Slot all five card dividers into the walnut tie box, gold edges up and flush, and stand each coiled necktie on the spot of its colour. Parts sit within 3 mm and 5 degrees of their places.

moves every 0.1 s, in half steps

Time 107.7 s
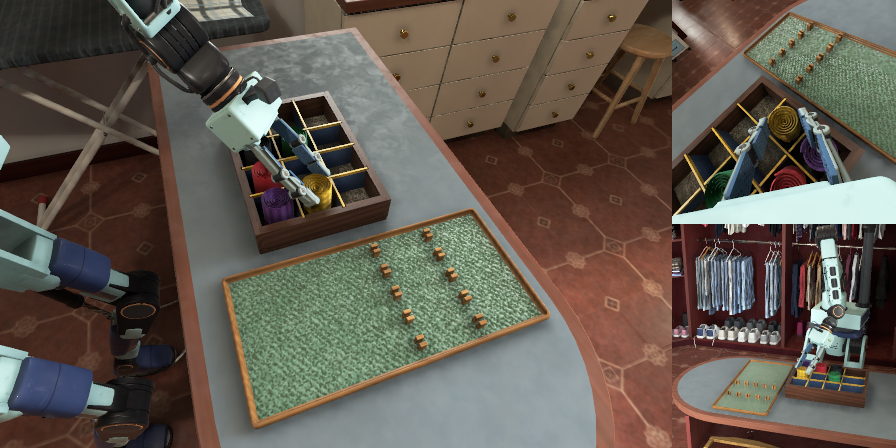C553 R495618361563576483473501404052e422487342

R500512500
R500502500
hold
hold
R500502500500500500515
R500502500500500500510
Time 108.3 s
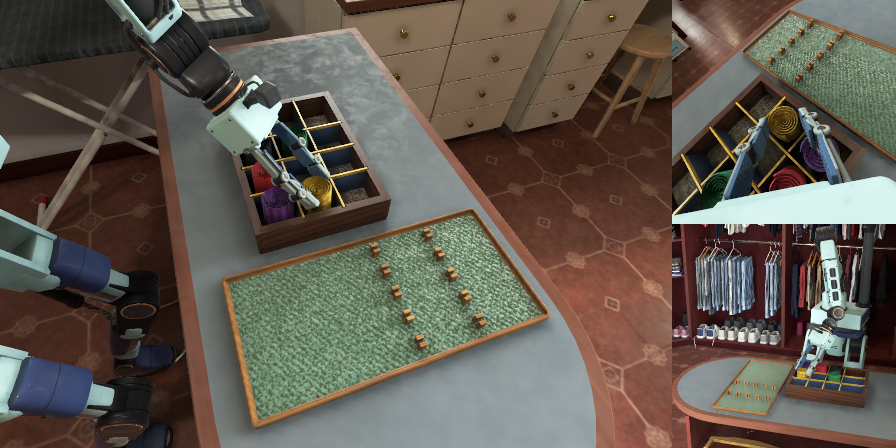C553 R494619361563576483474501404056e423488342

hold
hold
hold
hold
R500478500
R498452498
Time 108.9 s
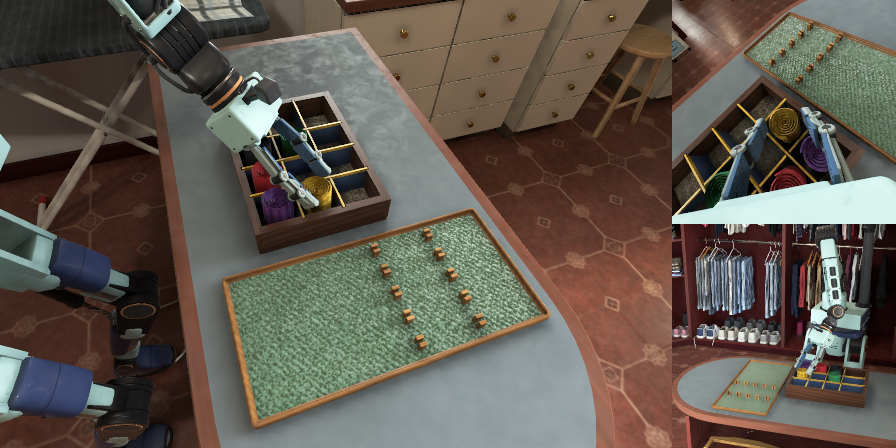C553 R495616361563576483474501404062e422487342

R491428494500492500500
R484414487498484498540
R475414481499474494540
R470426477499468494540
R470442477499470494540
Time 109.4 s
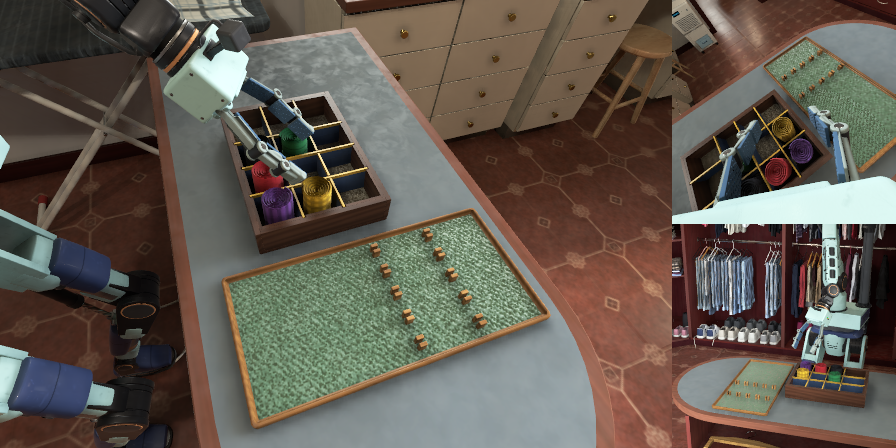C553 R488594356569573497495501400090e401472333

R471452480499472496537
R479466485501478496500
R486476489500486498500
R491490494
R496496497500498500500
